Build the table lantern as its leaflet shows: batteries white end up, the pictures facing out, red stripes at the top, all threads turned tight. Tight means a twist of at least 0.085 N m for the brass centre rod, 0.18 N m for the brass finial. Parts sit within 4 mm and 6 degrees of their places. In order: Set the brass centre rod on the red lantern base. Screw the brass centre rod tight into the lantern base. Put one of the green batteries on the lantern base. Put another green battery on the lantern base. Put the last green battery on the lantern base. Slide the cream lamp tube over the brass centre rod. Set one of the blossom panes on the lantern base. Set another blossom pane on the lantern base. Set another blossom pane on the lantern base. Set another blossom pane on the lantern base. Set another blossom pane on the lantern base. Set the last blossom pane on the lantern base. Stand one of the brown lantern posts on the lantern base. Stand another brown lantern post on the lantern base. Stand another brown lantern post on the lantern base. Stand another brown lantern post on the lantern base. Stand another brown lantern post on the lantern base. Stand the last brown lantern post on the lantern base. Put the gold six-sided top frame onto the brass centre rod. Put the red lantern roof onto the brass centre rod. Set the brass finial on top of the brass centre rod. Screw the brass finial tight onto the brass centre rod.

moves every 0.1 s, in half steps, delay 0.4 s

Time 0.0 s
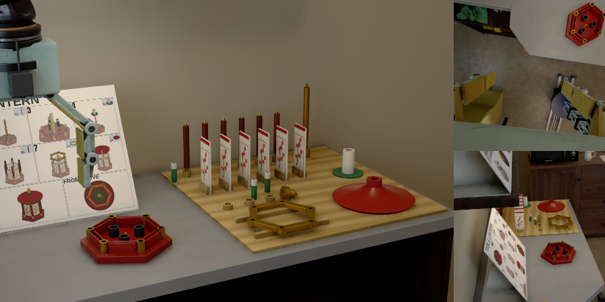C518 R420604524500600500590500543176e506442502

hold
R500502500
R500510500e500510500
R500520500e500520500
R500530500e500530500
R500538500e500536500
R500546500e498544501
R500554500e496548502
R500548500e498546501
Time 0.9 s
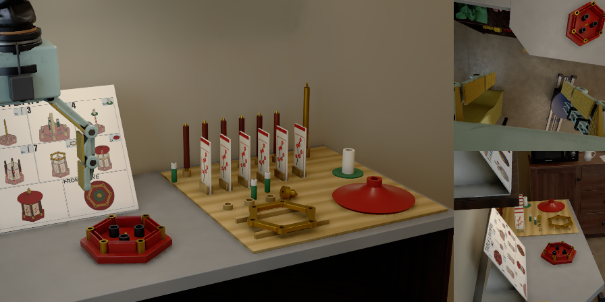C518 R420607524500600500590500543176e506445502

R500544500e500544500
R500542500e502542499
R500544500e500544500
R500544500e500544500
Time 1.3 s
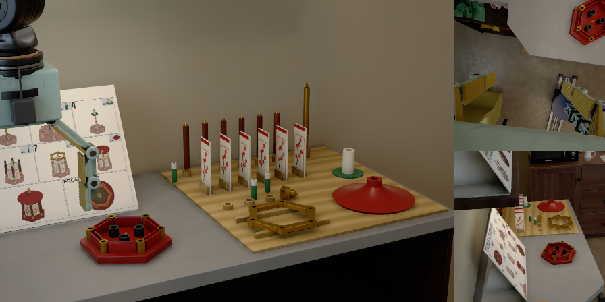C518 R420617524500600500590500543176e505455503

R500544500e500544500
R500544500e500542500
R500540500e500540500
R500538500e502540499
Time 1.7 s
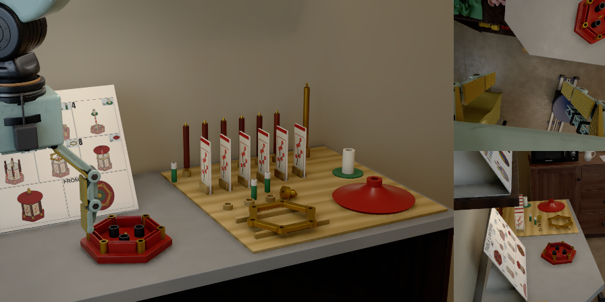C518 R420626524500600500590500543176e505464503

R500542500e502542499
R500544500e500544500
R500544500e500544500
R500544500e500544500
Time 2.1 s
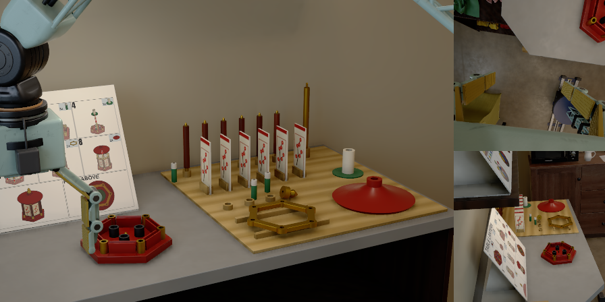C518 R420635524500600500590500543176e505473503

R500546500e500544500
R500542500e500542500
R500538500e502540499
R500540500e502542499
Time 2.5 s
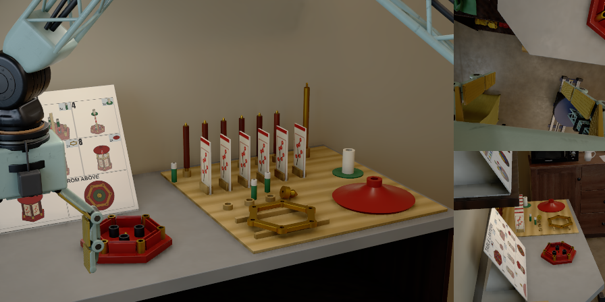C518 R420644524500600500590500543176e505482503

R500548500e500546500
R500546500e500546500
R500544500e500544500
R500540500e500542500
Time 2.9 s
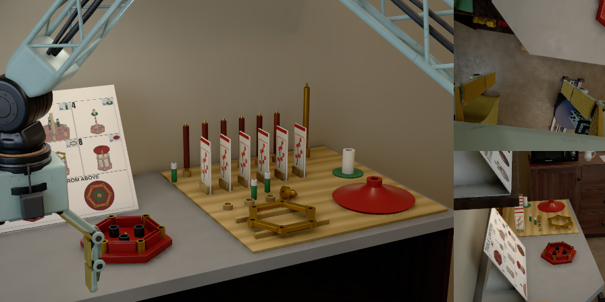C518 R420653524500600500590500543176e505491503

R500540500e502540499
R500530500e506536499
R500520500e504526498
R500510500
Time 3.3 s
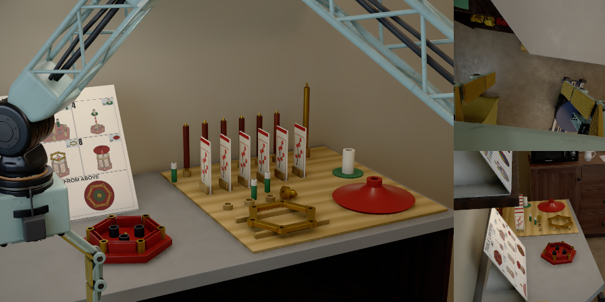C518 R420662524500600500590500543176e505500503

hold
hold
hold
hold
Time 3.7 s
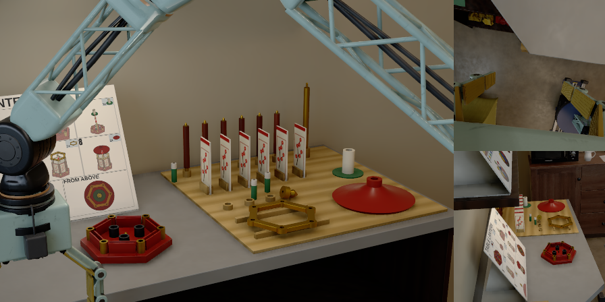C518 R420668524500600500590500543176e506505502

hold
B505500500
B514500500
B521500500
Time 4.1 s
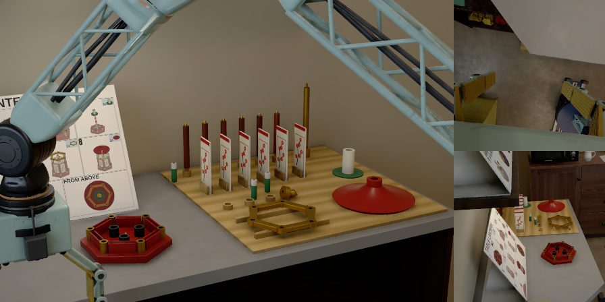C518 R420668524500600500590500543176e506505502

B519500500
hold
hold
hold
R512494506500500500460 B501500500
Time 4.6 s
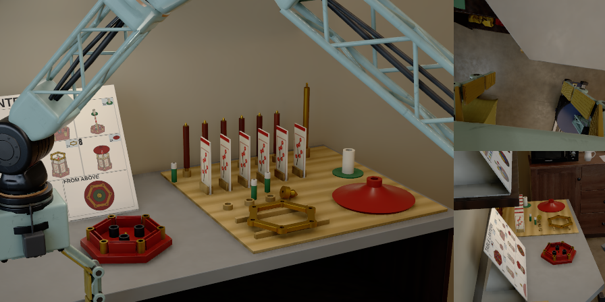C518 R418668528500600500590500543176e504505507

R528486511500502500460
R552472522500504500460
R575462528500504500500
R595450541500506500460
